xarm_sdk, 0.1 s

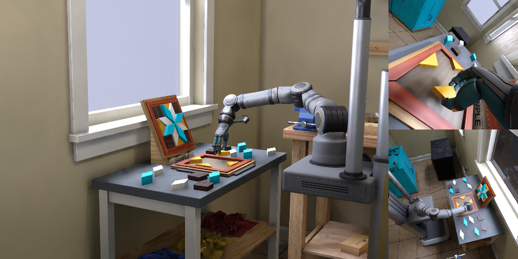R 537 -62 57, 1 0 -100, 7 100 0, 29, tips 13 18 104, 18 60 105, 3 60 105. Base. Camera -437 1891 527, 49 -86 -17, -87 -49 1
arm.set_servo_cartesian([537.2, -62.3, 56.9, 179.7, 0.3, 176.0])
arm.set_gripper_position(309)
arm.move_thumb(12.7, 18.2, 104.4)
arm.move_index(18.1, 59.9, 105.1)
arm.move_middle(3.3, 60.4, 105.3)
base.move(0.0, 0.0, 0.0)

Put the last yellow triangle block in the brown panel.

arm.set_servo_cartesian([536.1, -76.8, 46.5, 180.0, -0.1, 179.5])
arm.set_gripper_position(151)
arm.move_thumb(12.7, 23.0, 103.6)
arm.move_index(18.1, 57.2, 105.5)
arm.move_middle(3.5, 58.2, 104.7)
base.move(-0.1, 0.0, 0.0)
